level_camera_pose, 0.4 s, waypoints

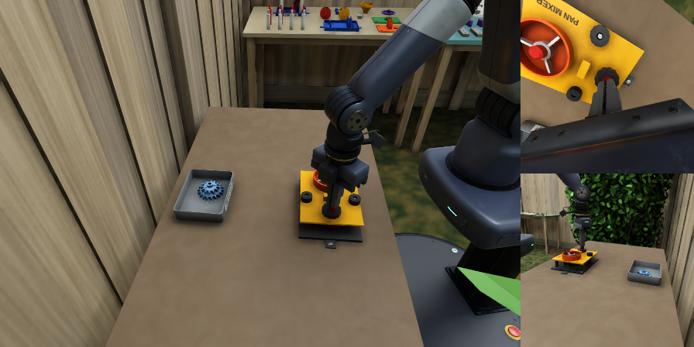R 153 530 541, 0 100 0, 63 0 -77, 2. Base. Camera 617, -1 64 77, 100 2 0
R538632385500600500563500423002 B500500500

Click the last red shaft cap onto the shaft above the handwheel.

R539623386500600500557500418060
